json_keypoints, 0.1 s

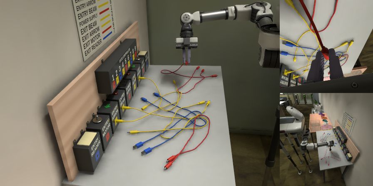R 598 -215 151, -5 53 -85, -100 -9 0, 11. Base. Camera 516 1052 643, 24 -85 -47, -97 -23 -8
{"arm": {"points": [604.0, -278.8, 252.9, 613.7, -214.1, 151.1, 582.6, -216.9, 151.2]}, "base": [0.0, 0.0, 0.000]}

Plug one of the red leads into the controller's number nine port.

{"arm": {"points": [614.1, -271.8, 265.7, 637.0, -210.8, 164.4, 617.4, -206.6, 164.5]}, "base": [0.2, 0.0, 0.000]}
